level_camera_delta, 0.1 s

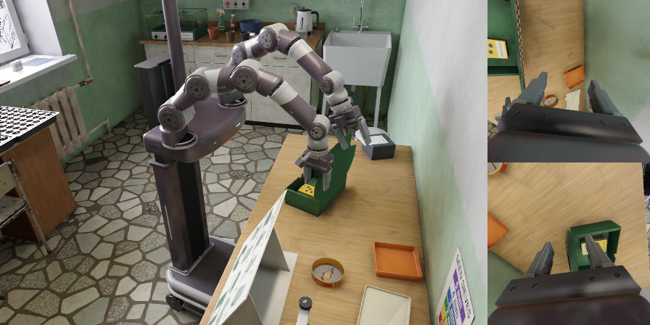R 219 765 1091, 4 100 6, -78 -1 62, 62. L 355 643 1144, 38 88 -29, 69 -48 -54, 79. Base. Camera 947, -3 52 85, 100 5 0

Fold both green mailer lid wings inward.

R501501499500500500500 L501500499
